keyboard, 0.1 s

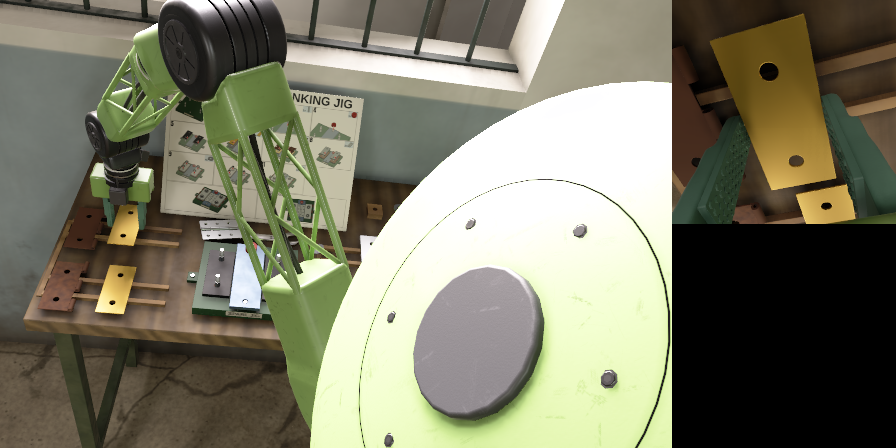R -294 968 963, 0 100 0, 100 0 1, 52. Base. Camera 1003, 11 68 73, 99 -15 0

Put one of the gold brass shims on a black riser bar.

> d10 r12 s5 x13
